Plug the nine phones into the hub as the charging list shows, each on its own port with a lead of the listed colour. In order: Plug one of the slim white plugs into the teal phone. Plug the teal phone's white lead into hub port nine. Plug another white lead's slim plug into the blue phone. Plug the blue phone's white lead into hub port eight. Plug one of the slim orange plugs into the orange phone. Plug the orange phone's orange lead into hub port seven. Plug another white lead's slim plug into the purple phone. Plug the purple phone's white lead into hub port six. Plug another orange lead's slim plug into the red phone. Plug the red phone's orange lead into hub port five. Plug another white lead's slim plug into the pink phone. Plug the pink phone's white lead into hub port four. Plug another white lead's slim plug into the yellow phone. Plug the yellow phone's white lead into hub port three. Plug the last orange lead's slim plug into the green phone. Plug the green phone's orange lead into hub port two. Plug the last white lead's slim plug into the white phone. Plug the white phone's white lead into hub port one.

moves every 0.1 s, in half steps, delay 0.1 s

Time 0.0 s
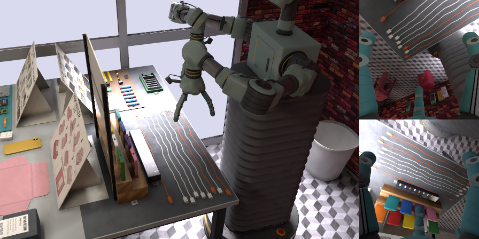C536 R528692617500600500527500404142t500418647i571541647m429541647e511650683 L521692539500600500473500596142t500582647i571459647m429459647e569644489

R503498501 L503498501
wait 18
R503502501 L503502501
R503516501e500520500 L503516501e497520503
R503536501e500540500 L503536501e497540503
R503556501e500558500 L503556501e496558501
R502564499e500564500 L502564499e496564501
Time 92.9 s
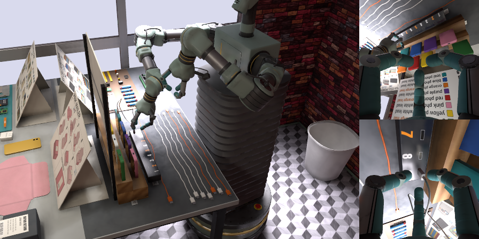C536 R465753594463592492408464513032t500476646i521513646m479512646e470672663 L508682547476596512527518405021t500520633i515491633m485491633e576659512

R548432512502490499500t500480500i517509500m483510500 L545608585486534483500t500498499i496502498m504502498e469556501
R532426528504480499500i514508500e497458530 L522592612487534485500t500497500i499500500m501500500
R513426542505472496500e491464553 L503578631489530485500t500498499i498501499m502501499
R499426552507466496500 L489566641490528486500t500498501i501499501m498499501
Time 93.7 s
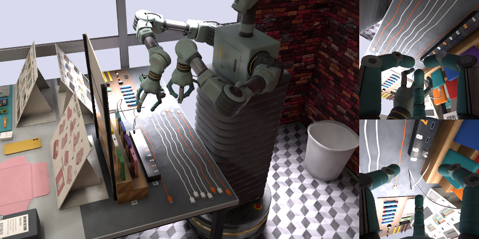C536 R470730606469594487407467484071t500456646i538522647m462522646e469658679 L510708584493600505496504400018t500517632i514492633m485492633e550670525

R493420565508458498500 L483548629493522490500
R493420567510458497500 L486540609493520492500
R495416564509456495500 L487534588496516493500m499501500
R495414558509456495500 L492524563497512497500
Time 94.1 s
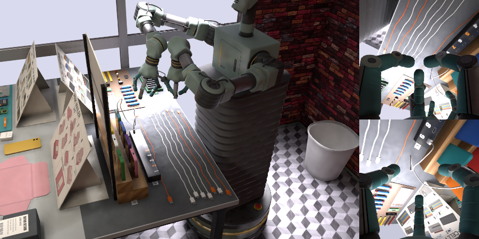C536 R469720615473595485412469464072t500456646i538522647m462522646e469654690 L507715601498600501486501401018t500517632i515492633m485491633e538672537

R494410550509456495500 L497516543
R497406543509456495500
R501406544507458496500 L501502510500502500500
R511418564506466498500
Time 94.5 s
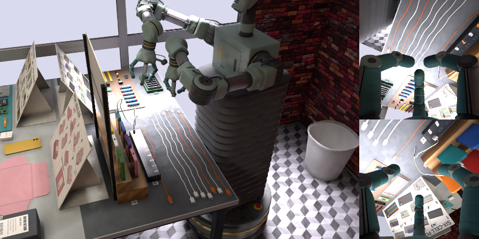C536 R468704624480596483424474440072t500456646i538522647m462522646e472648704 L506718608500600500482500402018t500517632i515492633m485492633e532673545

R524436591506476498500
R537456620
R545474639502494499500e540514630
R550484650e549526640
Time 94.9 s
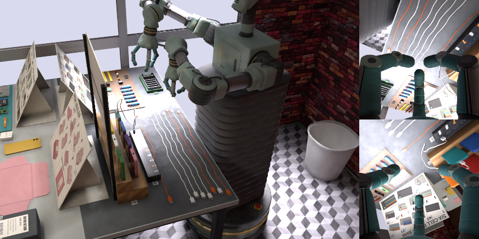C536 R471696638482597483431475432072t500456646i538522647m462522646e476645715 L506718608500600500482500402018t500517632i515492633m485492633e532673545

R554490653e558536641
R552492647
R549492640
R544494621
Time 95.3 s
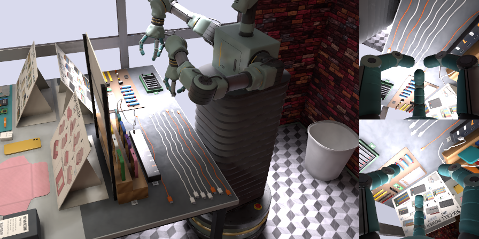C536 R479694665482597482431475432072t500456646i538522647m462522646e488652744 L506718609500600500482500402018t500517632i515492633m485492633e532673545

R537494600
R529496573
R519496549
R513498527
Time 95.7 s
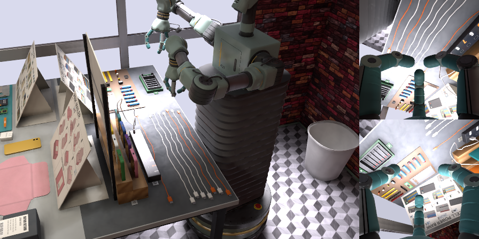C536 R484694678482597482431475432072t500456646i538522647m462522646e495657754 L506718609500600500482500402018t500517632i515492633m485492633e532673545

hold
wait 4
R504496499 L504496499
R503496497 L505496496
hold
